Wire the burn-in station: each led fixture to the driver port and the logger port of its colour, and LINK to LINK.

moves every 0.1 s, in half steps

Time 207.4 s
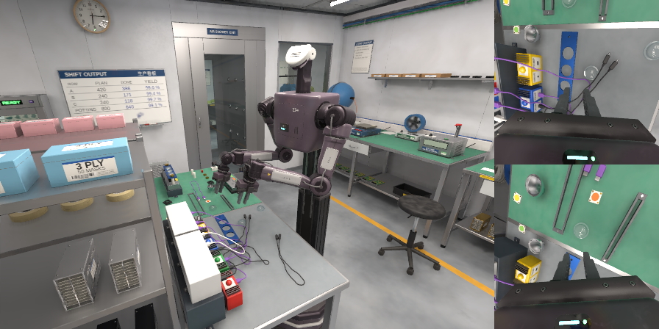C522 R458670560475596488558525577025e559621592 L495664520470595500588528539025e584621487

L527520559498536496500e494498505
L527530557502534491500e487498507
L527536554505532486500e479496511
L526544548511530483500
L524550541514526478500
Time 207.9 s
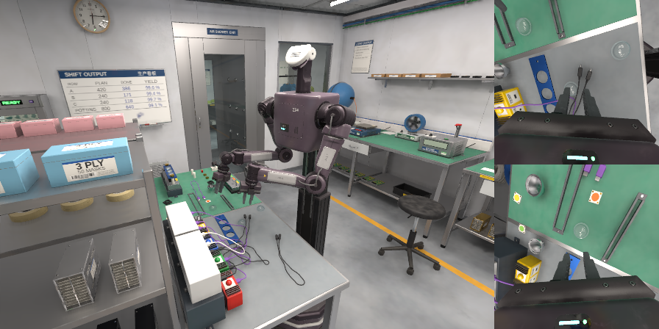C522 R458670560475596488558525577025e559621592 L501674534484598512598515510025e580621489

L520550536517522478500
L518546532518518481500
L515534519514512485500
L511520511507508491500
L506508505504504495500
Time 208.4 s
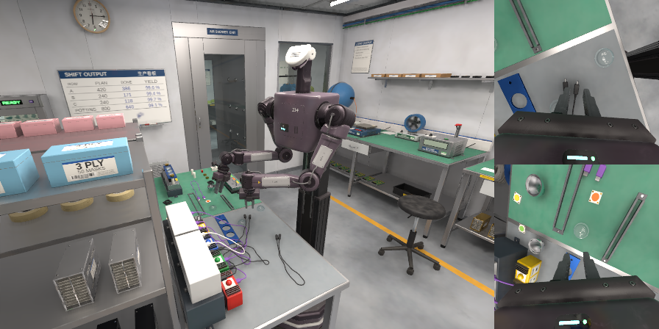C522 R458670560475596488558525577025e559621592 L505684541501597525600500498025e574619493

hold
hold
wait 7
R502498497 L501500498
hold
R503498500
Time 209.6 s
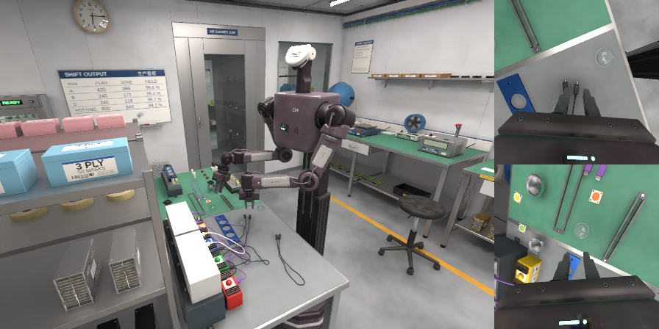C522 R458670560475596488558525577025e559621593 L505684541501597525600500498025e574618493

hold
L503500500500500500497
L504506498500502500500
L504514495499504502500
L505532491499506502500
L506548489502508501500
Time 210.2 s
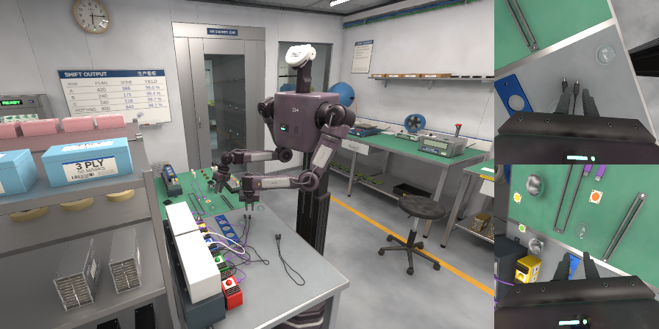C522 R458670560475596488558525577025e559621592 L505688540501597524600500495022e574618491

L505550491502506501500
L502542494499504502500
L502532497
L503522500
L503512500
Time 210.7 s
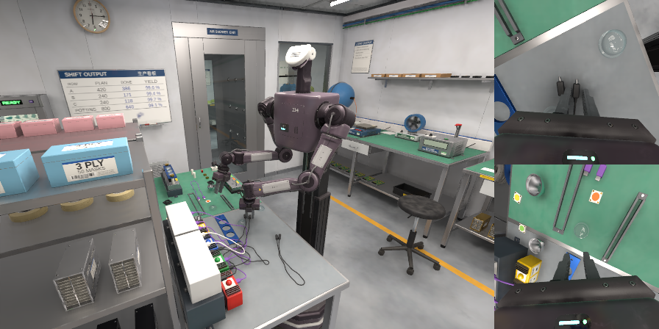C522 R458670560475596488558525577025e559621592 L505699538502597524600500491022e573618489

hold
L503502500500500500478
hold
hold
hold
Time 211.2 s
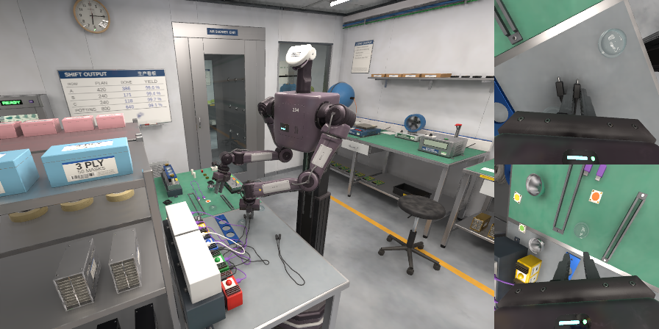C522 R458670560475596488558525577025e559621592 L505700538502597524600500491012e573618489

hold
hold
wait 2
L500488500498496503500
L500472500496490505500
L501448498492486507500
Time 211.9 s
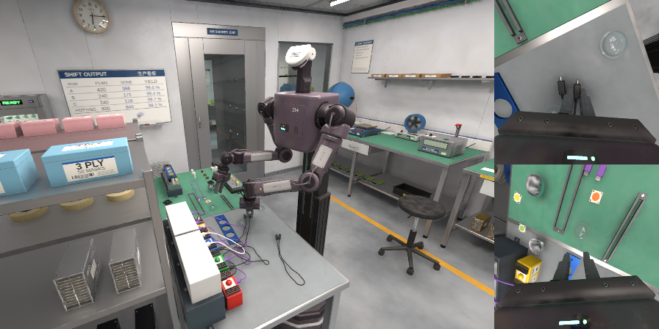C522 R458670560475596488558525577025e559621592 L505697538500597523600502495012e575619489

L501428496487480510500
R510494497499504502500 L499420492485476513500
R517490491497508500500 L496420482483474515500
R531486483493516499500 L493430467483474515500
R541482476488524499500e525488527 L491444447486474515500
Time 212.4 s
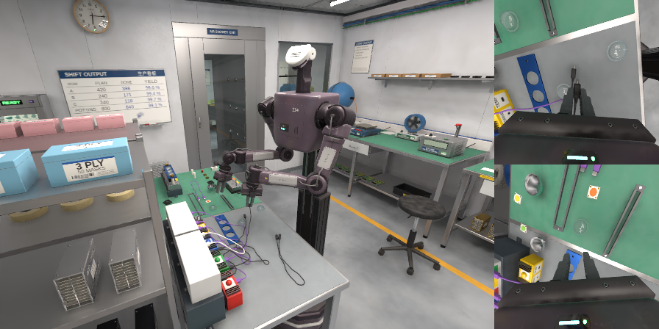C522 R461668558474596487564527572025e561620595 L503676534483598507597515516012e583621490

R551482471487528497500e525484537 L488458430486474517500
R556486470486530495500e524482541 L487468419488474519500
R557490469486530495500e518484542 L484476409490474520500
R556494467488530493500e508486545 L482480402490474520500
R556502467490532490500e487490556 L483480398492474519500
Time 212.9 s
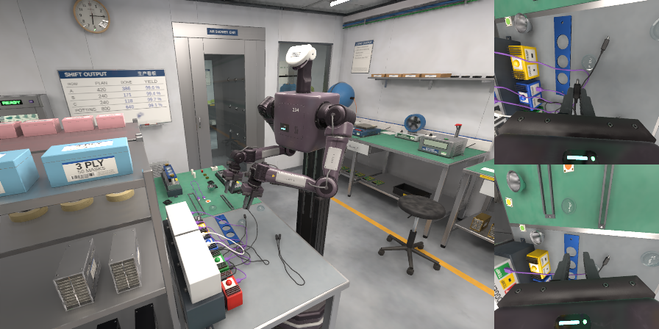C522 R476665550474595482582531547025e567615607 L499668510467594490586535537012e588619473

R555508469493532489500 L483480398495474519500
R554520473501530486500 L485480399495474519500
R552530479509528485500 L483478398496474518500
R544536486517524485500 L485480399501476516500
R535540491522520484500 L486482398503476512500
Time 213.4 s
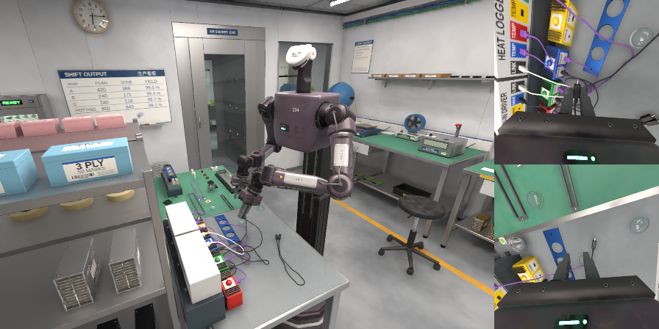C522 R490672543482598493595519523025e544616623 L494663482456587478567549556012e594609454

R529542495527516485500 L486480398504476511500
R528542497528514487500 L487480399504476511500
R524538498527514488500 L487482399507476511500
R521532499523512490500 L487480399508476509500
R516522499516508492500 L488480402508476506500
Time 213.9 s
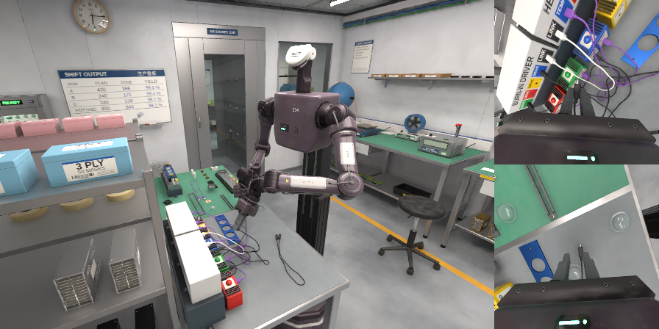C522 R496683542495598520599503512025e528620614 L489658453453584472547550572012e599605449

R510512500509504495500 L488480402507476508500
R504504501504502498500 L487482403508476509500
L487482403508478509500
R502500501 L488480412505480509500
L489482423504482508500
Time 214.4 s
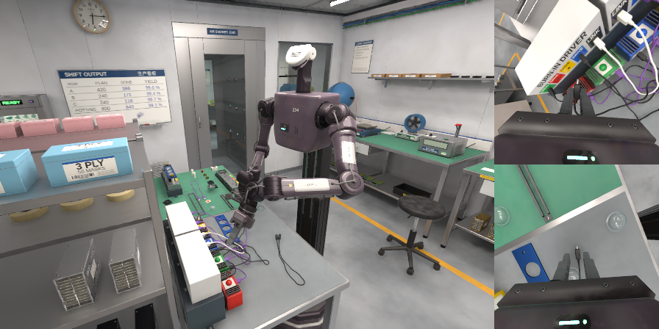C522 R497685542497597525600500509025e526621612 L485653425453583468526547584012e597603447

L493488444504486505500
L496490466502492504500
L500494487500496503500
hold
hold
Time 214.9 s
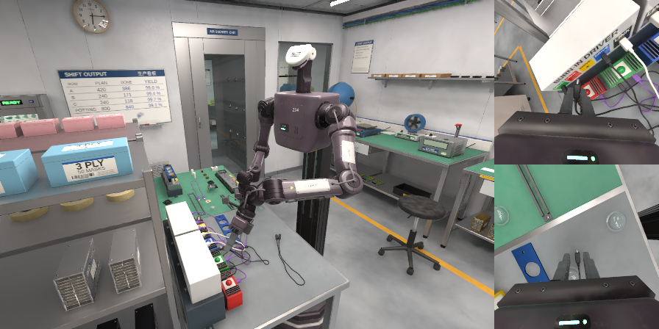C522 R497685541497597525600500509025e526621612 L484651416453582467518546587012e595602446

hold
hold
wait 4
R500500503 L499496504
hold
hold
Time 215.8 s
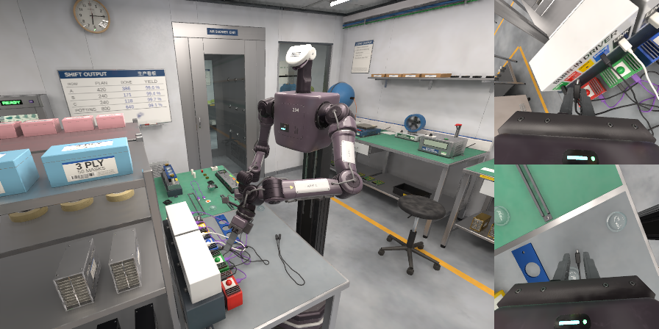C522 R497685542497597525600500509025e527621612 L483651417453582467518546587012e595602446

hold
R501508498
R503518492
R504534485
R505546481
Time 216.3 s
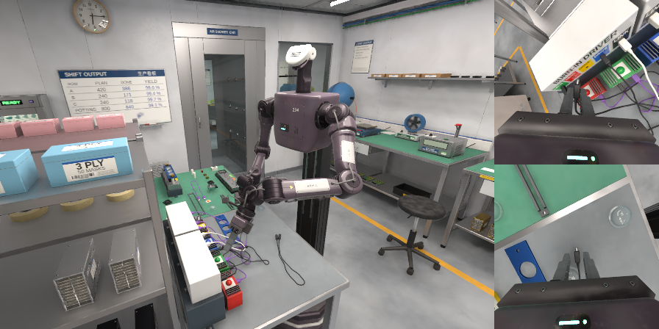C522 R497691539498597525600500509025e528622609 L483651417453582467518546587012e595602446

R504546485
R502540494
R500530500
R502520501 L502498504
R502510501
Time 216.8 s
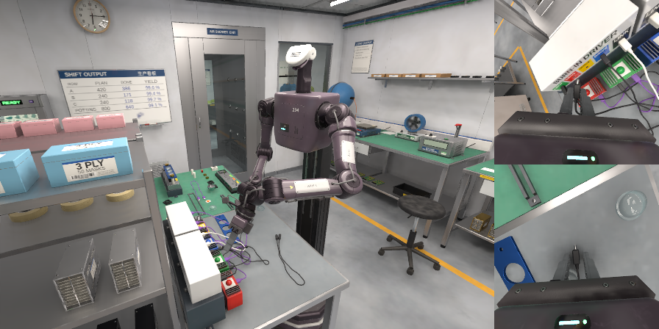C522 R498700537497597525600500509025e531623604 L484651417453582467518546587012e595602446

hold
R500502503500500500475
hold
hold
hold
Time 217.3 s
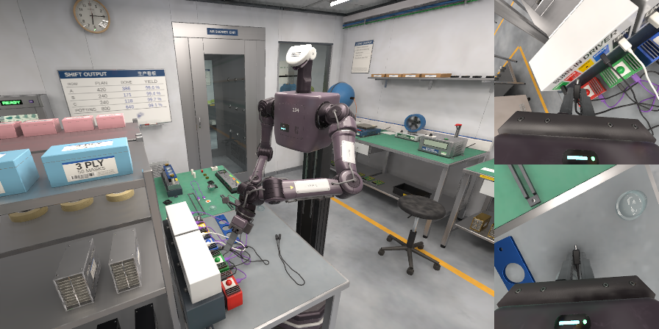C522 R498700537498597525600500509012e531623603 L484651417453582467518546587012e595602446

hold
hold
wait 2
R499494502498496499500 L500500503503498500500
R499484502498490499500 L501502506507494501500
R497466498497482498500 L500504510511488499500
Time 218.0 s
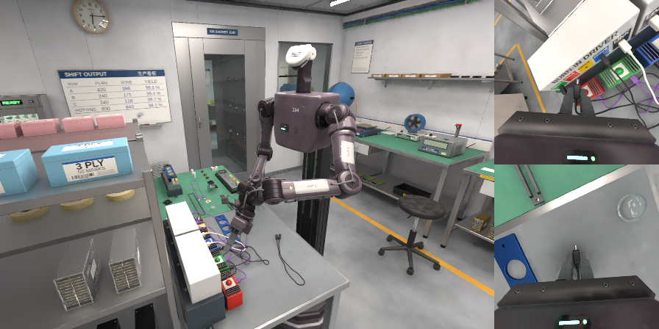C522 R498697537497597524599499515012e531623604 L483652417454583468515543589012e594602446

R495450496495474496500 L502508514516482499500
R494442495494470498500 L501510516518478499500
R492442494494468498500 L502512517521474499500
R491452488495466496500 L502512517521474496500
R489464484496464499500 L502514514521474496500
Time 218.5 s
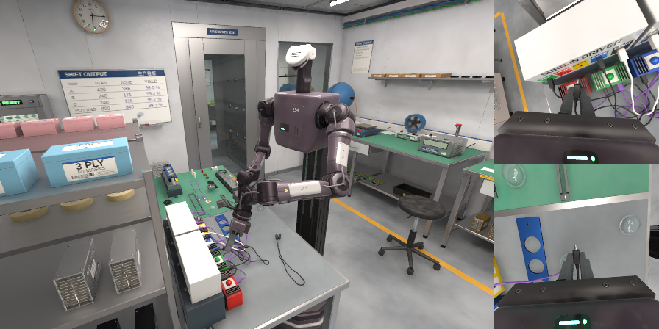C522 R495683534493598517590498544012e528622609 L483655421462589475495525597012e587606452

R489476479494464501500 L500512513521474496500
R487488475494466501500 L501512516520474498500
R485494473494466501500 L502512517518472496500
R485498473494466501500 L502512517518472494500e465498516
R485498473493466502500 L501512516518472494500
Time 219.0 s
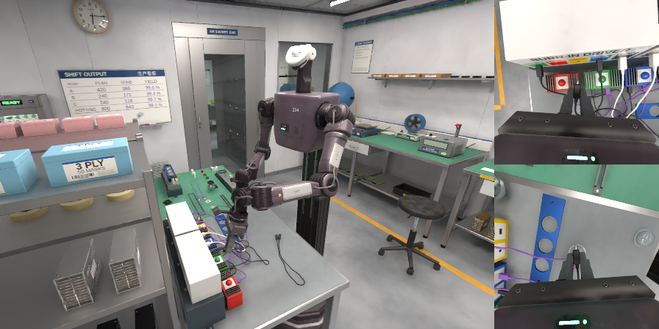C522 R491681527488599509570502572012e528622607 L483659425472595484470507595012e579608458

R484496472493466502500 L496514512516474495500
R484496472495466504500 L482526506514480495500
R485496473496466505500 L468534498508486496500
R485498473496464505500 L469528494503492500500
R485496473496464505500 L481516492
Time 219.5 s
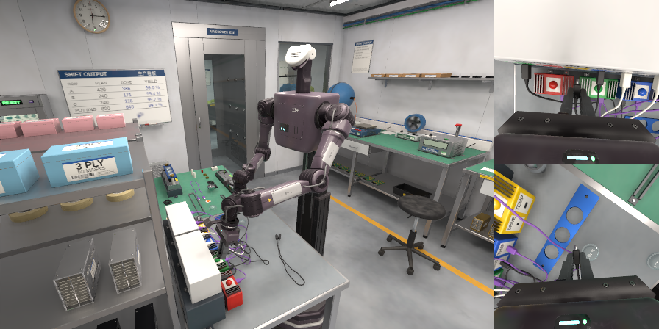C522 R486680519483599500541507591012e528623604 L477667425477597489456500590012e569604460

R488494473498466506500 L492506497
R488496473497466508500
R485498473497466508500
R482496474498466506500
R481500472499466507500
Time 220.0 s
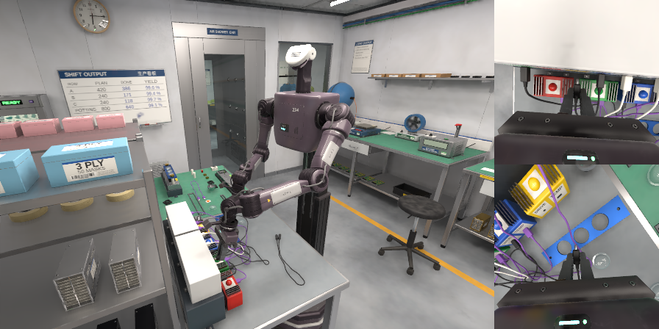C522 R481679511478597491508511599012e525623601 L476667424476597489456500590012e569603459

R478506476502466507500
R473512476504466505500
R467520477504466505500e474498472
R465524480506466505500
R462526481508466503500
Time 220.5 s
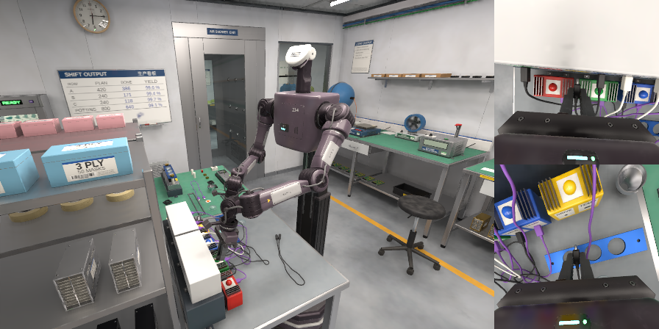C522 R472685504477597489475505597012e518623595 L476667424476597489456500590012e569603459

R463526479508468503500
R464526482506470505500
R467528484505480504500
R471530488502490501500
R479524491
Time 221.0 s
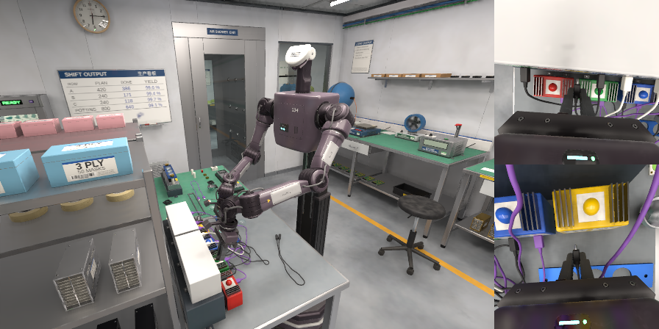C522 R463693499477597489456500590012e511621587 L476668424476597489456500590012e569603459

R486516495
R494508498
hold
hold
hold
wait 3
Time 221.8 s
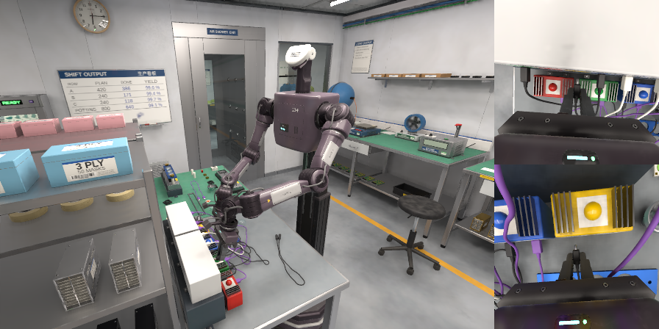C522 R461695498477597488456500590012e509620585 L476668424476597489456500590012e569603459

R493498502502498501500 L498498496
R486498502 L493498492
R484498498 L491496493
R486498495499500502500 L489498494
R488498493 L488498496
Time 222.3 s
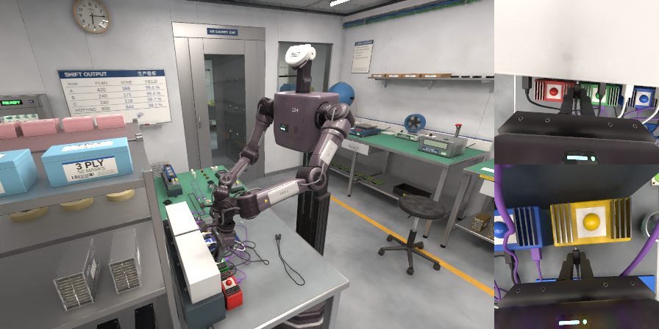C522 R457695497476596488456500590012e508620583 L473668422477597489456500590012e566601459

R488498496 L488496496
R488500496 L488498496
R485500493 L486498495
R485500493 L488498496499500502500
hold
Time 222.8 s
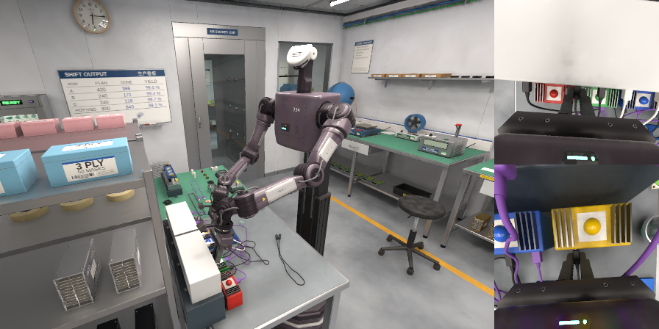C522 R456695497476597489455499589012e507619581 L472667422478597489456500590012e563597458

hold
R483500492 L485498493
R477500490498500503500 L479498491499500504500
R473500489496500505500 L476498489498500506500
R470500487 L476498489
